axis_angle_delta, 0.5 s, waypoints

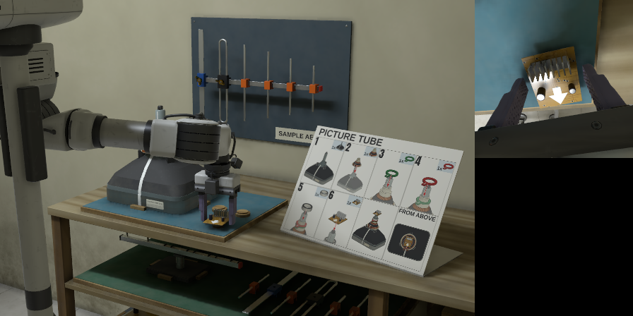R 702 -133 40, 0 0 -100, 25 -97 0, 70. Camera -603 -1188 632, 77 59 -25, 60 -80 0

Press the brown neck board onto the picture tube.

position: 0.0 0.0 0.7; gripper: 4.2
